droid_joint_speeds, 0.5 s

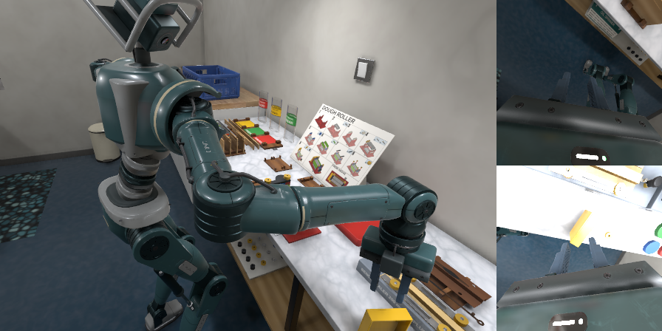R joints 99 116 -99 88 -98 84 -40, 201 -693 147, 4 -11 -99, 22 -97 11, 36. L joints 97 96 -97 139 -91 90 -130, 272 350 174, 1 0 -100, 13 -99 0, 34. Torso joints 408. Base. Camera -242 -773 597, 57 67 -48, 77 -63 4

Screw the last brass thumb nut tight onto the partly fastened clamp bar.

[0.11, -0.33, -0.37, -1.00, 0.22, -0.37, -0.63, 0.67, -0.01, 0.00, -0.01, 0.00, -0.01, -0.01, 0.00, 0.69, 0.004, 0.000, 0.000, 0.000]
